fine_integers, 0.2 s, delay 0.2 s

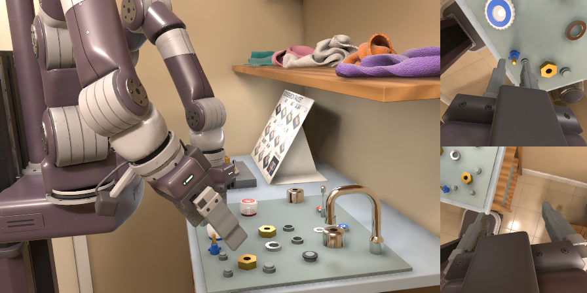R 276 -394 186, 50 23 -83, 43 -90 1, 94. L 296 -111 81, 0 1 -100, 80 -60 0, 28. Base. Camera 230 -970 423, 10 97 -21, 99 -12 -6
27573,-39429,18625,-28274,-6371,-8574,9396,29553,-11136,8141,-28018,-14019,-102,2842,0,0,0

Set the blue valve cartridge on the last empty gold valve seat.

27596,-39355,18647,-28284,-6386,-8567,9396,29501,-11448,7908,-28094,-13996,21,2842,8,2,-1
